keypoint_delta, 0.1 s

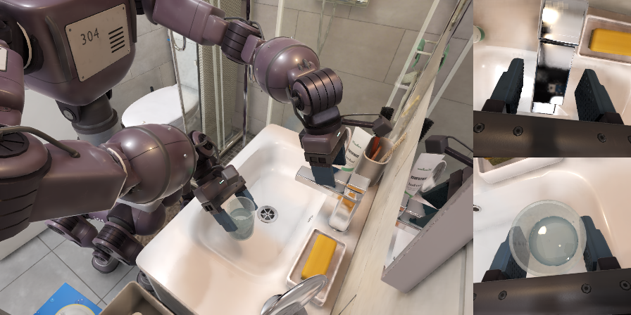R 9 487 329, 58 64 -51, -66 0 -75, 58. L 201 399 387, 32 92 -21, -56 0 -83, 60. Camera 650, 0 69 73, 100 -1 0

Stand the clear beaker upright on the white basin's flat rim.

R471488467484504476477504496 L493471503497500493506500509
